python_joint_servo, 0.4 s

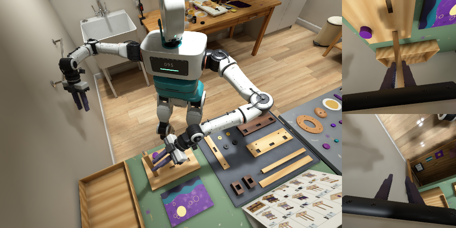R joints 115 98 -99 117 88 -87 19, 396 -471 201, 34 0 -94, 0 100 0, 40. L joints 85 44 -95 101 72 -28 15, 600 42 159, 53 -63 -57, 77 64 0, 19. Torso joints 327. Base. Camera 794 247 906, -54 -23 -81, -28 96 -8
right.servo_j([2.010, 1.707, -1.720, 2.042, 1.534, -1.524, 0.338])
right.gripper.move(0.040)
left.servo_j([1.490, 0.767, -1.664, 1.757, 1.262, -0.490, 0.268])
left.gripper.move(0.019)
torso.move(0.327)
base.move(0.000, 0.000, 0.000)

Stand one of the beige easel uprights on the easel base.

left.servo_j([1.462, 0.764, -1.664, 1.753, 1.214, -0.472, 0.296])
left.gripper.move(0.011)
